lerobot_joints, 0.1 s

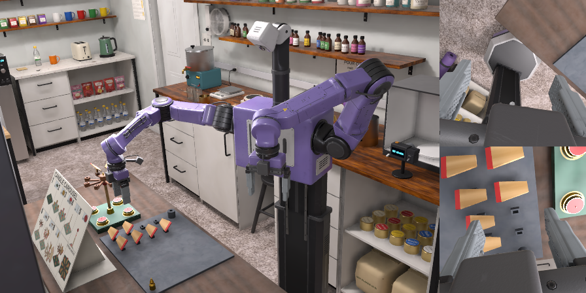R joints 117 81 56 99 -56 -100 64, 466 -461 177, -1 -1 -100, -27 -96 1, 72. L joints 166 28 29 114 -9 -84 77, 424 184 357, 0 0 -100, 25 -97 0, 94. Torso joints 833. Base. Camera 1396 832 987, -71 -60 -38, -62 78 -7
{"right_j1.pos": 117.4, "right_j2.pos": 80.7, "right_j3.pos": 56.3, "right_j4.pos": 99.0, "right_j5.pos": -56.1, "right_j6.pos": -100.1, "right_j7.pos": 63.6, "right_grip.pos": 76, "left_j1.pos": 165.6, "left_j2.pos": 28.3, "left_j3.pos": 29.2, "left_j4.pos": 113.6, "left_j5.pos": -9.4, "left_j6.pos": -83.6, "left_j7.pos": 76.8, "left_grip.pos": 100, "t1.pos": 832.6, "forward.pos": 0.0, "left.pos": 0.0, "turn_left.pos": 0.0}

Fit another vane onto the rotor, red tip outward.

{"right_j1.pos": 112.4, "right_j2.pos": 79.1, "right_j3.pos": 53.4, "right_j4.pos": 97.9, "right_j5.pos": -61.4, "right_j6.pos": -89.4, "right_j7.pos": 59.3, "right_grip.pos": 76, "left_j1.pos": 165.6, "left_j2.pos": 28.3, "left_j3.pos": 29.2, "left_j4.pos": 113.6, "left_j5.pos": -9.4, "left_j6.pos": -83.6, "left_j7.pos": 76.8, "left_grip.pos": 100, "t1.pos": 832.6, "forward.pos": 0.0, "left.pos": 0.0, "turn_left.pos": 0.0}
